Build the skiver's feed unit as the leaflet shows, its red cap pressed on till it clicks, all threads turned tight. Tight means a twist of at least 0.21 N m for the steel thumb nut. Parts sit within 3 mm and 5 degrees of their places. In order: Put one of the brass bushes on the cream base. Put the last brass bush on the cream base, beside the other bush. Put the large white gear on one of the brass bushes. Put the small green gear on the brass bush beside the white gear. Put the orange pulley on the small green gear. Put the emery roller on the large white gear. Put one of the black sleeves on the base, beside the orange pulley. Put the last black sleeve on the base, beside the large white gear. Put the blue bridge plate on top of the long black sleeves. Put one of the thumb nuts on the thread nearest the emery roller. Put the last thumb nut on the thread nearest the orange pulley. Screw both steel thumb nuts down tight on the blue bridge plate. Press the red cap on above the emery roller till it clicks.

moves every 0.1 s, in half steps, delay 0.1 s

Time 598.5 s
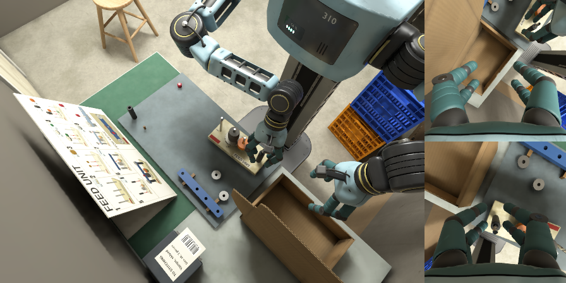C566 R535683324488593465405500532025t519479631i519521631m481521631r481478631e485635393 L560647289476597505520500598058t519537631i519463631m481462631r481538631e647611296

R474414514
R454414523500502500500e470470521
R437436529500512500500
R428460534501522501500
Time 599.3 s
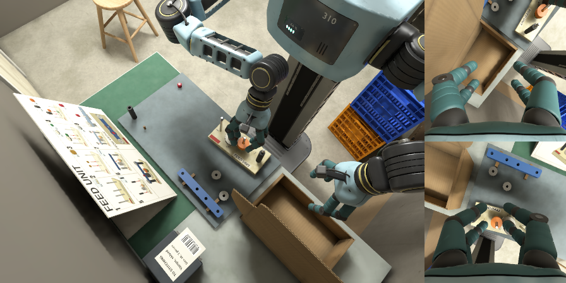C566 R516668332483593468412500547025t519479631i519521631m481521631r481478631e472629407 L560647289476597505520500598058t519537631i519463631m481462631r481538631e647611297

R372514559500532500500
R373514557501532501500
R372514556501532501500
R372512556501532501500
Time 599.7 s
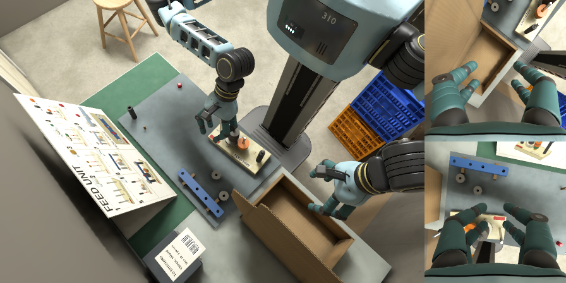C566 R495670341478593471422500562025t519479631i519521631m481521631r481478631e465629422 L560647289476597505520500598058t519537631i519463631m481462631r481538631e647611297

R371512558500532500500
R371514558500532500500
R372514559501532501500
R372514556500532503500
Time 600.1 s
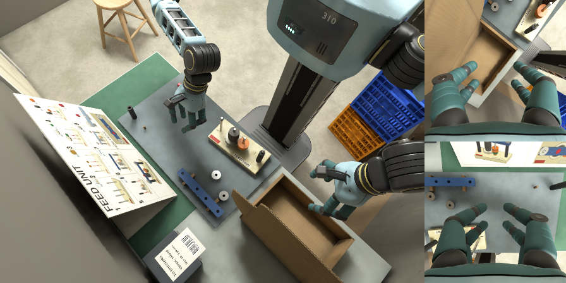C566 R476672348474593475432500574025t519479631i519521631m481521631r481478631e463628433 L560647289476597505520500598058t519537631i519463631m481462631r481538631e647611297

R372512556500532503500
R372512556499534501500
R373514557500532500500
R375514556500532500500
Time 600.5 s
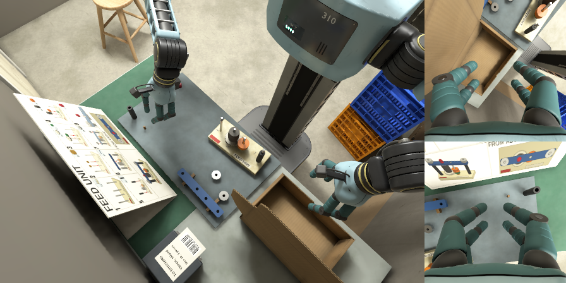C566 R454674357469593481447500585025t519479631i519521631m481521631r481478631e462627444 L560647289476597505520500598058t519537631i519463631m481462631r481538631e647611297

R383512553501530501500
R396512545500528503500
R421520536500520503500
R447528525500512503500
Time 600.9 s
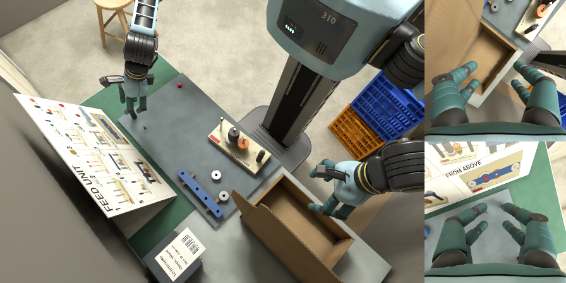C566 R434677365467593487462500593025t519479631i519521631m481521631r481478631e463627449 L560647289476597505520500598058t519537631i519463631m481462631r481538631e647611297

R474524514
R490514507
hold
hold
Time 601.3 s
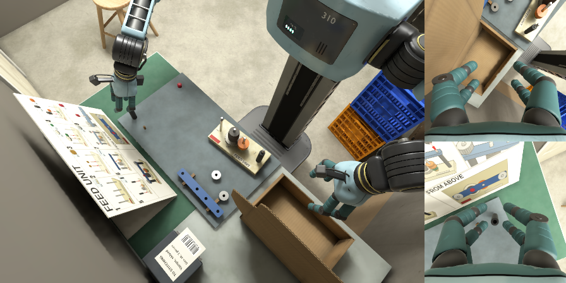C566 R427681368465593489467500595025t519479631i519521631m481521631r481478631e463628450 L560647289476597505520500598058t519537631i519463631m481462631r481538631e647611297

hold
hold
hold
R503498500
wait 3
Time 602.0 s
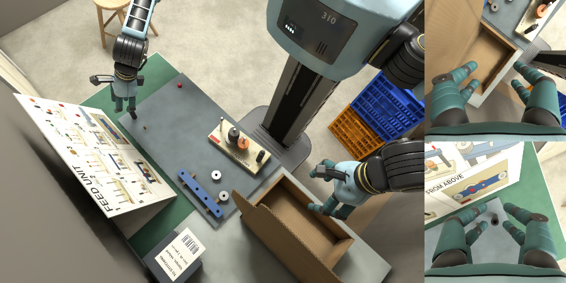C566 R428681368465593489467499595025t519479631i519521631m481521631r481478631e463628450 L560647289476597505520500598058t519537631i519463631m481462631r481538631e647611297

hold
R501510501
R503520500
R503530500
R503532500
